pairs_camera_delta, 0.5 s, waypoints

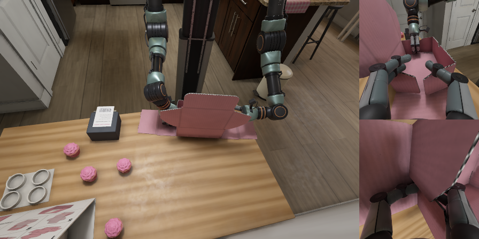R -10 25 867, 37 57 73, 93 -22 -29, 0, tips 0 -9 126, 12 7 133, -12 8 131. L 203 -26 815, -99 2 11, 6 -70 71, 34, tips 0 21 142, 12 -24 144, -12 -36 146. Base. Camera 1506, 6 -58 -81

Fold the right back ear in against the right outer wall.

R: position x=+1 y=+3 z=+9 rotation rx=+2.0 ry=+1.8 rz=-0.9 thumb thumb_x=+0 thumb_y=+12 thumb_z=-6 index index_x=+0 index_y=-15 index_z=-11 middle middle_x=+0 middle_y=-15 middle_z=-8 | L: position x=+0 y=+5 z=+13 rotation rx=+1.6 ry=+0.6 rz=-0.1 grip=+26 thumb thumb_x=+0 thumb_y=+18 thumb_z=+3 index index_x=+0 index_y=-15 index_z=+2 middle middle_x=+0 middle_y=-2 middle_z=+0 | base forward=+0 left=+0 turn_left=+0.0
